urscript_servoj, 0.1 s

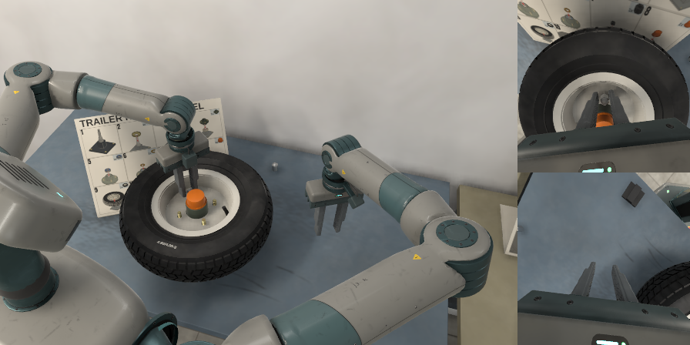R joints 96 38 -106 96 -86 77 15, 635 -222 157, -1 0 -100, -67 75 0, 39. L joints 92 37 -99 110 -91 83 -42, 568 162 160, 0 1 -100, 91 -42 0, 25. Torso joints 744. Base. Camera -66 -404 1086, 61 33 -72, 49 -87 1
servoj([1.6840, 0.6672, -1.8552, 1.6826, -1.5024, 1.3497, 0.2669]) # right
rq_move(176) # right
servoj([1.6078, 0.6379, -1.7267, 1.9112, -1.5946, 1.4421, -0.7328]) # left
rq_move(205) # left
set_torso([0.744])
set_base([0.000, 0.000, 0.0000])

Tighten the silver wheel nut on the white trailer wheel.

servoj([1.6857, 0.6676, -1.8544, 1.6831, -1.5015, 1.3508, 0.2668]) # right
servoj([1.5985, 0.6442, -1.7119, 1.9225, -1.5935, 1.4540, -0.0775]) # left
set_base([0.000, 0.000, -0.0001])
